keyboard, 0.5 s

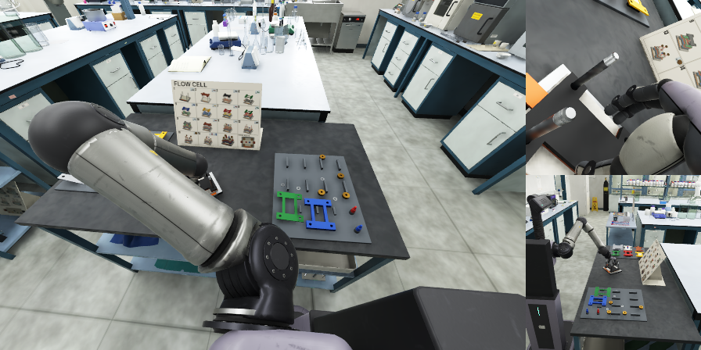R -255 548 441, -2 100 1, -49 -1 87, 51, tips 13 7 104, 20 71 106, 5 71 105, -8 34 55. Base. Head -86 49. Camera 603, 0 75 66, 100 0 0

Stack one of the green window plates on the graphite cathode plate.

> d37 r55 w15 k1 e10 x7 thumb 0 1 0 index 0 -4 0 middle 0 -4 0 ring 0 -1 1
